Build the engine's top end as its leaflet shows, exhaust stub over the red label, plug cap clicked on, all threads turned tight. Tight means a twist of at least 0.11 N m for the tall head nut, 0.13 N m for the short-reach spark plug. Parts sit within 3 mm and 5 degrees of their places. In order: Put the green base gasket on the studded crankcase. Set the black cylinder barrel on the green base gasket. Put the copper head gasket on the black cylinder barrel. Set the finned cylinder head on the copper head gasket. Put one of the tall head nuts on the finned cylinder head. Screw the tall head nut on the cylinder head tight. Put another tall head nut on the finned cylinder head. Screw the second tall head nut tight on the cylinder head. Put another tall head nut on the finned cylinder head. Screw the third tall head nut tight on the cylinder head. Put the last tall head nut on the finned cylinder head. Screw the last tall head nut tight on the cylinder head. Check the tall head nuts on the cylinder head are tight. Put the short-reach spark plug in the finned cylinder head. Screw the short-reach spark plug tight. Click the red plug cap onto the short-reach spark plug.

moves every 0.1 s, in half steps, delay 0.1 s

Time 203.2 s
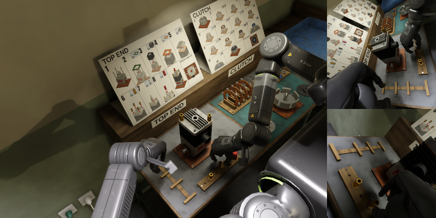C546 R532720383501600500408501540013t516527625i515566626m507543574r490541566l479540559e585633436 L477673355501600500463500407013t515473624i515433626m507457574r490460566l479461560e457624257

R502506501
hold
hold
hold
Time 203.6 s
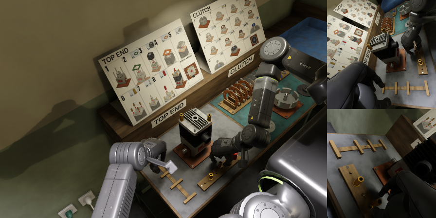C546 R532722383501600500408501540013t516527625i515566626m507543574r490541566l479540559e586635436 L477673355501600500462500407013t515473624i515433626m507457574r490460566l479461560e457624257

hold
Rt499506500i500494500
hold
Rt499506500i500494500
Rt500506500i501494500
Rt500505500i501494500
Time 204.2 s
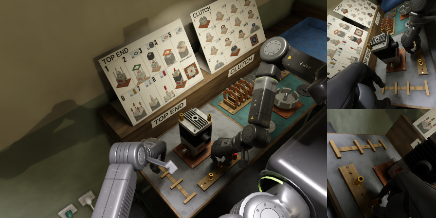C546 R532722383501600500408501540005t515533625i515561626m507543574r490541566l479540559e586635436 L477673355501600500463500407013t515473624i515433626m507457574r490460566l479461560e457624257

Rt500502499i500498499
Rt501507497i501493497r500500499l500500499
Rt502513495i502488495m500500497r500500497l500500497
Rt502516495i503485495
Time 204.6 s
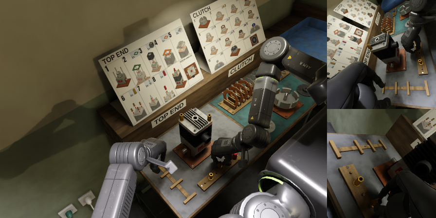C546 R532722383501600500408501540002t515534625i516559626m507543574r490541566l479540559e586635436 L477673355500600500463500407013t515473624i515433626m507457574r490460566l479461560e457624257

Rt502515495m500500497r500500497l501500497
Ri502486495m500500497r500500497e515520504
Rm500500497l501501498e535546507
Rm500500497r500500497l500500498e554568509
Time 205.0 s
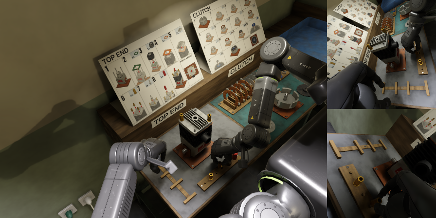C546 R532722383501600500408501540000t515536624i517558626m507543570r490540562l479540556e586636436 L477673355501600500463500407013t515473624i515433626m507457574r490460566l479461560e457624257

R503498500500498503500e559578503
Rm500500497r500500497l500500498e560580498
Re556580490
R502498501500500500500e555578485
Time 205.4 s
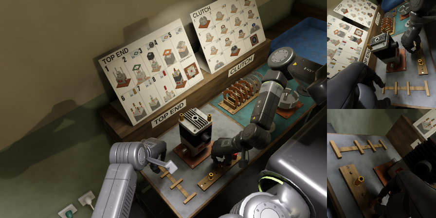C546 R532722383500600500408500539000t515536624i516558626m507543567r491540559l479540553e597650437 L477673355501600500462500407013t515473624i515433626m507457574r490460566l479461560e457624257

Rm500501498r499501498l500501499e553578478
Re549576473
Re549576467
Rm500501498r500502499l500501499e545574462
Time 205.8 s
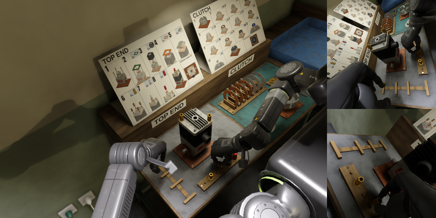C546 R532722383501600500408501539001t515536624i516558626m507544564r490541557l479541552e607664434 L477673355501600500463500407013t515473624i515433626m507457574r490460566l479461560e457624257

Re539568460
R503490500e526546470
R503480500
R503456500500494500500
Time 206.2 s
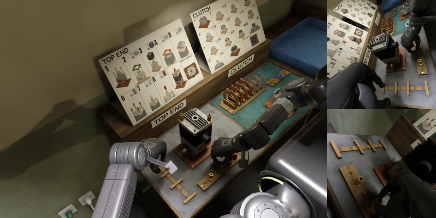C546 R532722383501600500408501539001t515536624i516558626m507545562r490543556l478542551e614676427 L477673355501600500462500407013t515473624i515433626m507457574r490460566l479461560e457624257

R505436497500484500500
R513410487500464500500
R524394476500444500500e503422548
R524382479500424500500
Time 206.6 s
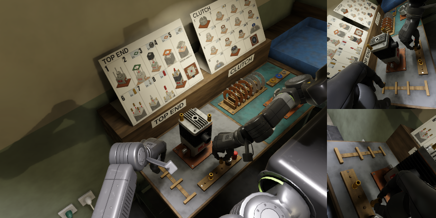C546 R533711382500600500405500530001t515536624i516558626m507545562r490543556l478542551e614672430 L477673355501600500463500407013t515473624i515433626m507457574r490460566l479461560e457624257

R516378492500412500500
R500386516498408499500
R486396535498408499500
R475406549497408500500e499432517
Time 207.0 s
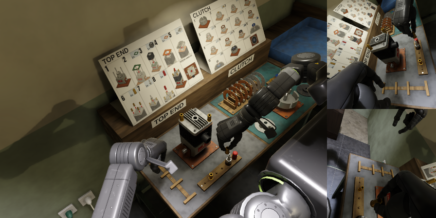C546 R536689381501600501403501477001t515536624i516558626m507545562r490543556l478542551e616652440 L477673355500600500462500407013t515473624i515433626m507457574r490460566l479461560e457624257

R467414558497406500500e474460507
R465420561497404500500
R460418568499396502500
R455416574499386502500
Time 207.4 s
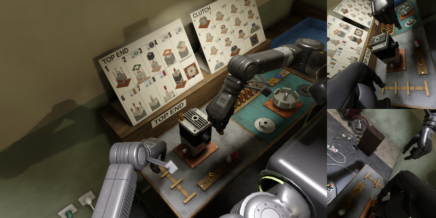C546 R530673391501600501432501426001t515536624i516558626m507545562r490543556l478542551e613641442 L477673355500600500463500407013t515473624i515433626m507457574r490460566l479461560e457624257

R451414579500382500500e366442476
R451416579500384500500e359424463
R461434566501408498500e387414460
R471454551503432500500e420424463
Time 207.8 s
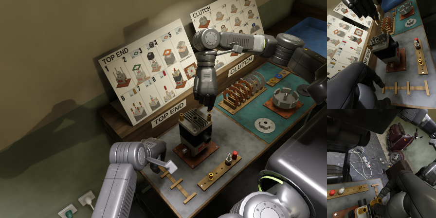C546 R521657405499600500499500400001t515536624i516558626m507545562r490543556l478542551e590632438 L477673355500600500463500407013t515473624i515433626m507457574r490460566l479461560e457624257

R480472542503450500500e440434466
R482472539503454500500e447428461
R480488538503450500500e444412451
R478532538503438500500e438416436
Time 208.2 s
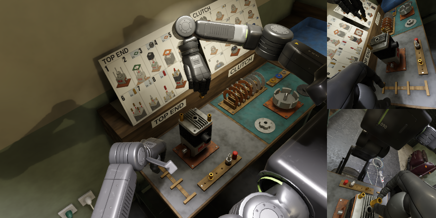C546 R516650414499600500538500407001t515536624i516558626m507545562r490543556l478542551e577618431 L477673355500600500463500407013t515473624i515433626m507457574r490460566l479461560e457624257

R479574537502430501500e432450434
R487594526502434501500e443498453
R497592513502446501500e465534480
R506572505500464500500e484544498
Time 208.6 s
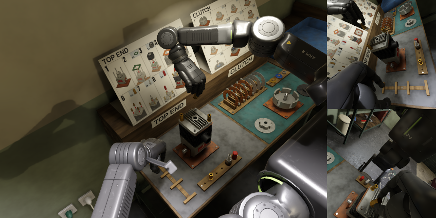C546 R511660420499600500572501430001t515536624i516558626m507545562r490543556l478542551e565608421 L477673355501600500463500407013t515473624i515433626m507457574r490460566l479461560e457624257

R506548502500480500500e492538501
R506522499500492500500e497522500
Re498510499
hold
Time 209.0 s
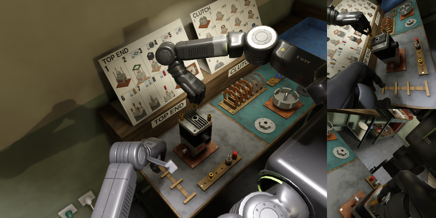C546 R511671421499600500583500444001t515536624i516558626m507545562r490543556l478542551e563615421 L477673355500600500462500407013t515473624i515433626m507457574r490460566l479461560e457624257

R503498500502500501500
hold
hold
hold
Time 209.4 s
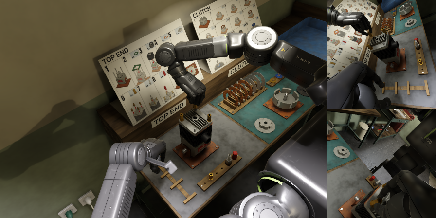C546 R511672421499600501583501444001t515536624i516558626m507545562r490543556l478542551e563615421 L477673355501600500463500407013t515473624i515433626m507457574r490460566l479461560e457624257

hold
R504496498
R505496497
Rt502513496i502485494
hold
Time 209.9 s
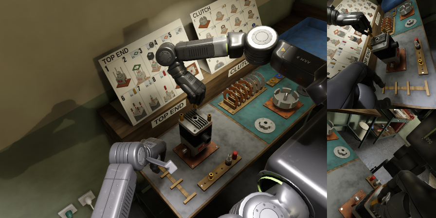C546 R511671421499600501583501444001t515536624i516558626m507545562r490543556l478542551e564615421 L477673355501600500462500407013t515473624i515433626m507457574r490460566l479461560e457624257

hold
R504502498498500496500e489496489
R502504497498500493500e479496481
R502504497e484498485
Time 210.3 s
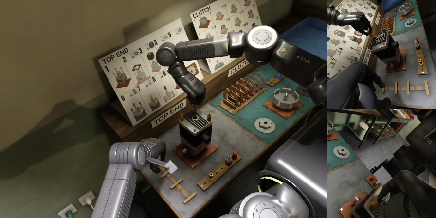C546 R512672421500600500583500444002t515535624i516557625m507545562r490543556l478542551e563615421 L477673355501600500463500407013t515473624i515433626m507457574r490460566l479461560e457624257

R501504498e493502492
R504506501
R504506501
R504506501
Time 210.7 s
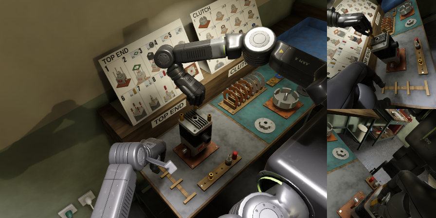C546 R511673420502600500583498444002t515535624i516557625m507545562r490543556l478542551e562615419 L477673355501600500463500407013t515473624i515433626m507457574r490460566l479461560e457624257

R503506500
R504504498
R504504498
R503500500498506499500e502516501
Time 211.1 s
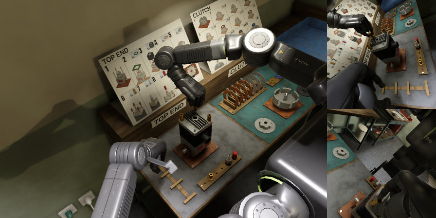C546 R512674420502600500583498444002t515535624i516557625m507545562r490543556l478542551e562615419 L477673355501600500462500407013t515473624i515433626m507457574r490460566l479461560e457624257

R503500500498514499500
R504500501500532500500
R503498500502550501500
R503500500500582503500
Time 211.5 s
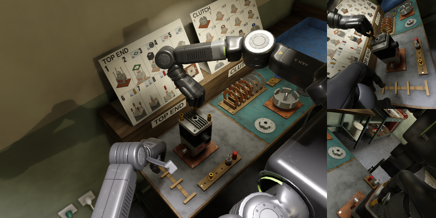C546 R512675420503600499577497436002t515535624i516557625m507545562r490543556l478542551e563618421 L477673355501600500463500407013t515473624i515433626m507457574r490460566l479461560e457624257

R502500501499608502500
R503500502499624502500e597500568
R502500501500628500500
R502498501500630500500e621478557
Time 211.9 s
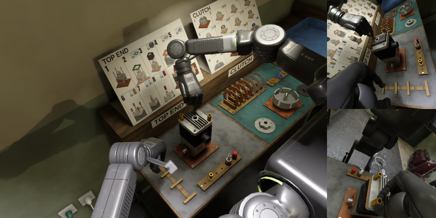C546 R511675421501600498525498403002t514535624i516557625m507545562r490543556l478542551e575619430 L477673355501600500462500407013t515473624i515433626m507457574r490460566l479461560e457624257

R502500501499630502500e621464544
R503500502500630503500
R503500502500628503500e600434512
R503498502500618503500
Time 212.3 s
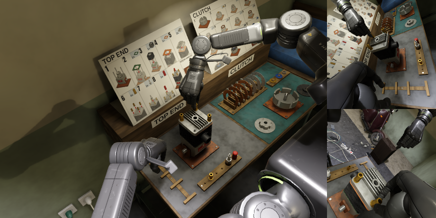C546 R511675421500600499445499417002t515535624i516557625m507545562r490543556l478542551e597612439 L477673355501600500462500407013t515473624i515433626m507457574r490460566l479461560e457624257

R502500501500606503500e526384467
R502500501499588502500t503515495i502487495
R502498501499562502500
R502498501499540502500
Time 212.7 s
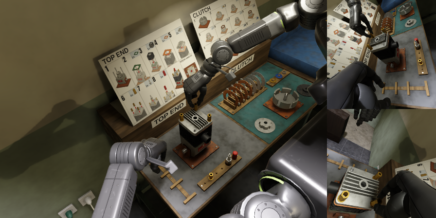C546 R511675421499600499404498472002t515535624i516557625m507545562r490543556l478542551e604593435 L477673355500600500463500407013t515473624i515433626m507457574r490460566l479461560e457624257

R502498501500528500500
R502498501500526500500
R503500502500526500500e469454455
R504498501502526501500e479468468
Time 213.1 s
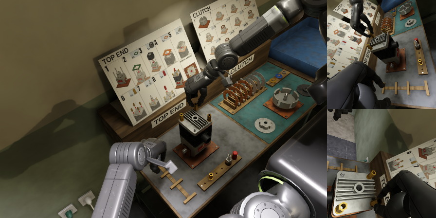C546 R511675421498600499400498495002t515535624i516557625m507545562r490543556l478542551e599581426 L477673355501600500462500407013t515473624i515433626m507457574r490460566l479461560e457624257

R504500501500524500500e489484481
R503498500500526500500e491488488
R502500501500526500500
R503500500500534500500
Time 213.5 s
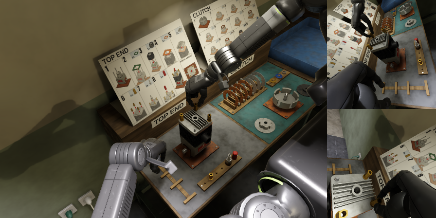C546 R512675421498600500401498511002t515535624i516558625m507545562r490543556l478542551e596576421 L477673355501600500463500407013t515473624i515433626m507457574r490460566l479461560e457624257

R502500501500556500500
R503498502499578502500
R503498502500594503500
R503498502502610501500e449534503
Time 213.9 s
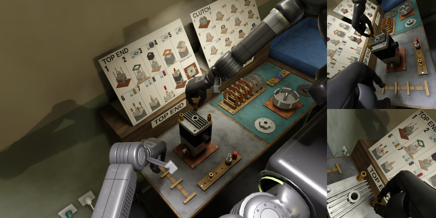C546 R512675421498600500409498542002t515535624i516558625m507545562r490543556l478542551e596579423 L477673355500600500462500407013t515473624i515433626m507457574r490460566l479461560e457624257

R502498501502622501500e433562514
R502498501500628500500e427590522
R504500501500630500500e416582503
R504500501498632499500
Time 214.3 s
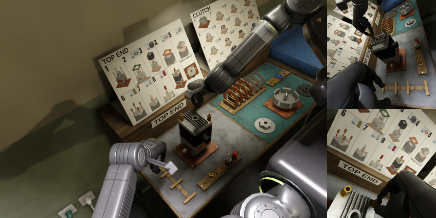C546 R512675421498600502462497592002t514534624i516557625m507545562r490543556l478542551e586588426 L477673355500600500463500407013t515473624i515433626m507457574r490460566l479461560e457624257

R503498500498632499500
R503498500498630499500e420538460
R504498498500618500500
R504498498500596500500e455554485
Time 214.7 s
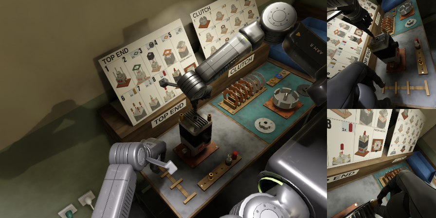C546 R512675421500600502544498590002t514534624i516557625m507545562r490543556l478542551e570599421 L477673355500600500463500407013t515473624i515433626m507457574r490460566l479461560e457624257

R504500498498564499500e474558500
R504500501498534499500
hold
hold
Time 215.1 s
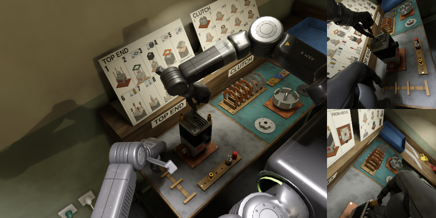C546 R512675421502600502580498560002t514534624i516557625m507545562r490543556l478542551e564607420 L477673355501600500462500407013t515473624i515433626m507457574r490460566l479461560e457624257

hold
R504498501500498500500t504512497i502490497
R504498501500492500500t501505499i500496499
R504498501500478500500t500499500i500501500e504478495
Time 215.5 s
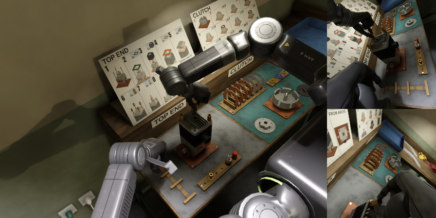C546 R512675421502600502581497559002t514534624i516557625m507545562r490543556l478542551e564607419 L477673355501600500463500407013t515473624i515433626m507457574r490460566l479461560e457624257

R504498501500460500500
R503498502499428502500t500499500i500502500e527460508
R503500502499396502500t500499500i500503500
R503498502502378501500t500497500i500504500
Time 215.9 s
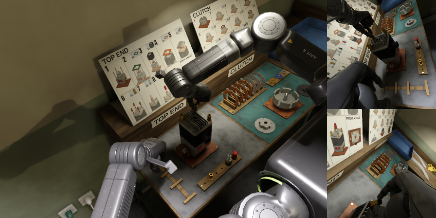C546 R512675421501600502564498577005t514532625i516559625m507545562r490543556l478542551e567603420 L477673355501600500462500407013t515473624i515433626m507457574r490460566l479461560e457624257

R503498502502372501500t500497499
R500496503502370501500i499502500
R499496502502370501500m500500502r500499502l500499501
R500496500503372502500t501500500i499501500m500500504r500499504l500498504e610502548
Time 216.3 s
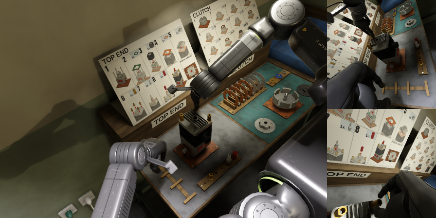C546 R512675422499600502488497599010t514529624i516562625m507545562r490543556l478542551e582597428 L477673355501600500462500407013t515473624i515433626m507457574r490460566l479461560e457624257

R500498500502374501500t501501500i500501500m500497506l501497504
R501496498502386501500m499499507r500497504l501499505e595510531
R500498500502396501500m499500504r500498504
R500498500502408501500m499501504l500500503
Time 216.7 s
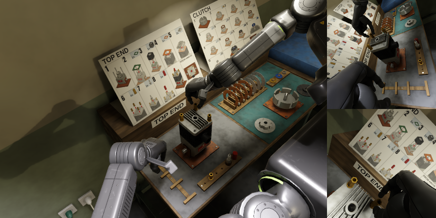C546 R511675422497600502419496559010t515529624i515564625m507543568r490541560l479539555e601599436 L477673355501600500463500407013t515473624i515433626m507457574r490460566l479461560e457624257

R499498502500420500500m500500502r500500502e533502506
R500498503500430500500m500500502r500500502l500500502
R500496500500434503500m500500502r500500502
R500498500500434503500m500500502e521574524
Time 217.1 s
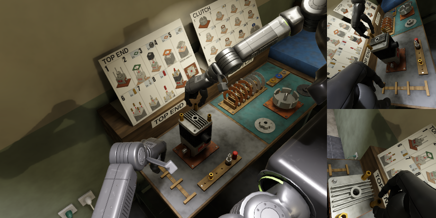C546 R511675421496600501400496508010t515529624i515564625m506544572r490539564l478539558e608600438 L477673355501600500463500407013t515473624i515433626m507457574r490460566l479461560e457624257

R500498500502430501500m500500502r500501501e515614530
R504500501501424498500e497620523
R504498501503420500500t500501500
R503498500503408500500
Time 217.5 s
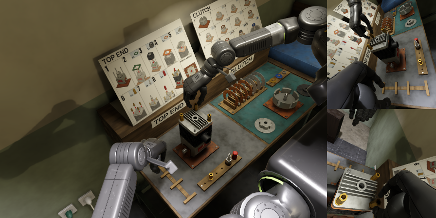C546 R511675421496600499407496464010t515529624i515564625m506544574r490540565l478540559e611617442 L477673355500600500463500407013t515473624i515433626m507457574r490460566l479461560e457624257

R501498496503394500500
R502498494503382500500e404536480
R502498494503374500500
R504498498503370500500e378502455
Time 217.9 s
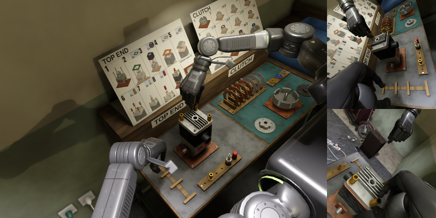C546 R511675421497600498447497415010t515529624i515564625m506544574r490540566l478540559e599627441 L477673355500600500463500407013t515473624i515433626m507457574r490460566l479461560e457624257

R505498497504368498500
R506498499506370499500
R505498497506370499500e390474429 Le498500499
R506498499506374499500e411450433
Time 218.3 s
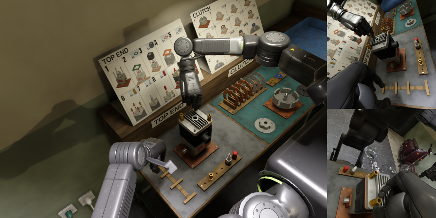C546 R511675420498600498528498404010t515529624i515564625m506544574r490540566l478540559e576628432 L477673355501600500463500407013t515473624i515433626m507457574r490460566l479461560e457625257

R506496502507380498500e428424433
R508496503507404498500e451434449
R506496505504444498500
R506498502
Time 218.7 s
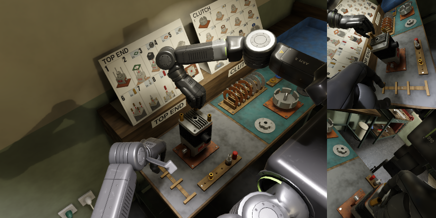C546 R511675420500600499587500450010t515529624i515564625m506544574r490540566l478540559e562617420 L477673355501600500462500407013t515473624i515433626m507457574r490460566l479461560e457624257

hold
hold
hold
hold
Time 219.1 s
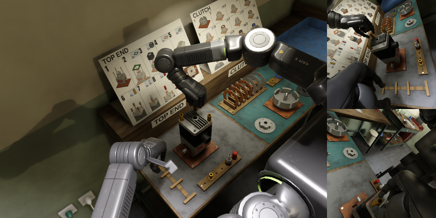C546 R512675421500600500591500458010t515529624i515564625m506544574r490540566l478540559e562616419 L477673355500600500462500407013t515473624i515433626m507457574r490460566l479461560e457624257

R501498498
R501498498
hold
hold
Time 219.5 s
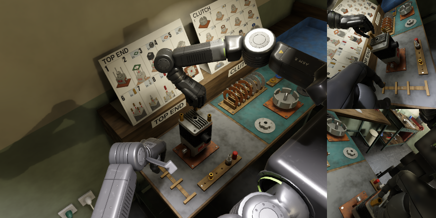C546 R511675421500600500590500457010t515529624i515564625m506544574r490540566l478540559e561616419 L477673355501600500463500407013t515473624i515433626m507457574r490460566l479461560e457624257

R503498500500490500500
R503498500500482500500
R501496498500476500500e494488488
R501496498500478500500
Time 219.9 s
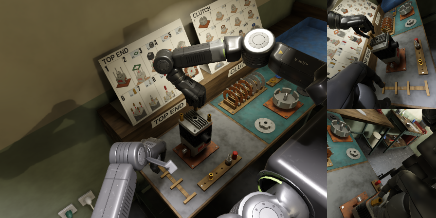C546 R511675421500600500593500464010t515529624i515564625m506544574r490540566l478540559e561616419 L477673355501600500462500407013t515473624i515433626m507457574r490460566l479461560e457624257

R503496500502484501500
hold
hold
hold
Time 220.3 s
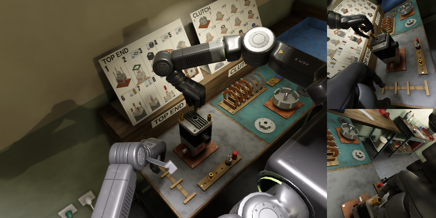C546 R511675421500600500596500473010t515529624i515564625m506544574r490540566l478540559e560614418 L477673355501600500463500407013t515473624i515433626m507457574r490460566l479461560e457624257

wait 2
Rt500502500i500498500
R504498498500502500500t500504500i500496500
Rt500504500i500496500
R503498500500506500500t500504500i501496500
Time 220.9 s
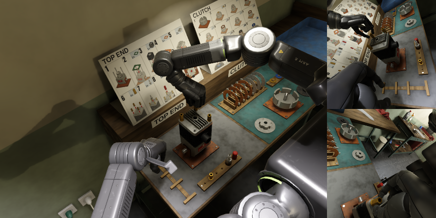C546 R511675420500600500596500472006t515532624i515562625m506544574r490540566l478540559e560614418 L477673355501600500463500407013t515473624i515433626m507457574r490460566l479461560e457624257

R503498500500510500500t500504500i500501500
R503498500500518500500t500504500i500501500
R503500500499534502500t500504500
R502500501499552502500t500503499i500495499
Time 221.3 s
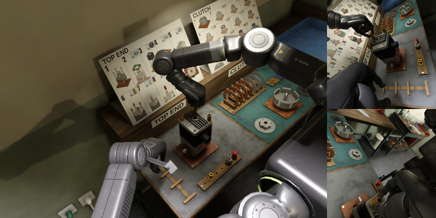C546 R511675420500600500593500464003t515535625i516562626m506544574r490540566l478540559e561614418 L477673355501600500463500407013t515473624i515433626m507457574r490460566l479461560e457624257

R503500502500580500500t501509497i502488497m500500497r500500498l501500498
R504498501500606500500t502514494i503482494r500500497
R503498502500620500500t502515494i503482493m500500497l501500497
R503498502499626502500t502516494m500500497r500500497
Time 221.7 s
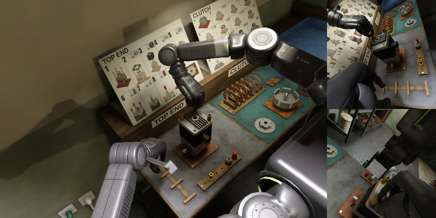C546 R511675421500600501561500421000t515537624i516559625m506544572r490540563l479540558e565617423 L477673355501600500462500407013t515473624i515433626m507457574r490460566l479461560e457624257

R503498502499626502500i502483494m500500497r500500497l500500498
R504498501500626503500m500500497r500500497l500500498e617488561
R504498501502626501500m500500497r500500497l500500498
R504498501502628501500e614460536
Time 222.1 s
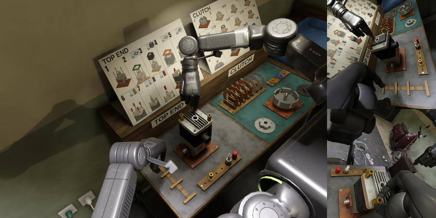C546 R511675421501600501484501401000t515537624i516559625m506544568r490540560l479540555e583618435 L477673355501600500462500407013t515473624i515433626m507457574r490460566l479461560e457624257

R504498501500626503500m500500497r500501497l500501498
R504498501500624503500e584422503
R504498501500612503500m500500497l500501498
R504498498500600503500e511380460
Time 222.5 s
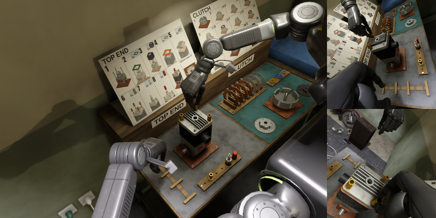C546 R511675421501600501417501444000t515536624i516559625m506544565r491541557l479541552e603609440 L477673355501600500463500407013t515473624i515433626m507457574r490460566l479461560e457624257

R502498497500586503500m500501498r499501499l500501499
R504498498499564502500
R503498500499546502500
R503498500500536500500t504516494r500502499e455428437
